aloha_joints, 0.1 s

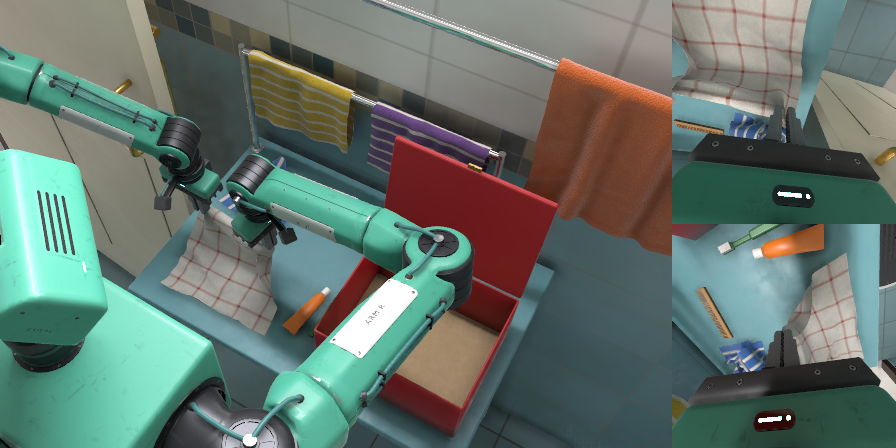R joints 80 9 -100 95 -106 79 -171, 519 72 119, 9 0 -100, -98 18 -9, 2. L joints 97 47 -122 115 77 -62 70, 518 239 119, 8 1 -100, 0 100 1, 7. Torso joints 691. Base. Camera -87 -480 1328, 48 31 -82, 53 -85 -1
[1.693, 0.828, -2.132, 2.001, 1.353, -1.088, 1.225, 0.06, 1.399, 0.154, -1.746, 1.653, -1.854, 1.379, -2.979, 0.02, 0.691, 0.000, 0.000, 0.000]

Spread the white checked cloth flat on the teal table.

[1.683, 0.809, -2.131, 1.957, 1.374, -1.076, 1.192, 0.06, 1.389, 0.150, -1.741, 1.609, -1.847, 1.373, -2.969, 0.04, 0.691, 0.000, 0.000, 0.000]
